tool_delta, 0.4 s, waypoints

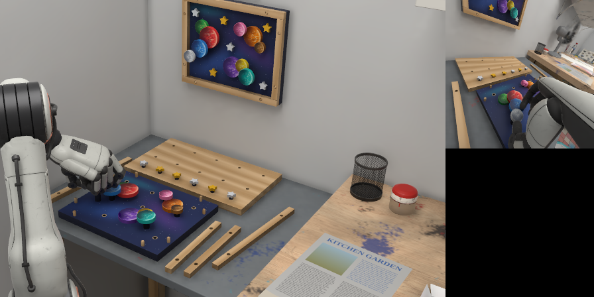R -299 824 1356, 5 96 27, 100 -5 -3, 20, tips 24 38 155, 24 95 157, 9 62 95, -14 59 83, -32 58 76. Base. Camera 886, 2 46 89, 100 -3 0

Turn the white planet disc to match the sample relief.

R502501495500500499501t500500500i500501500m500500510r500499508l501498506 B500500500
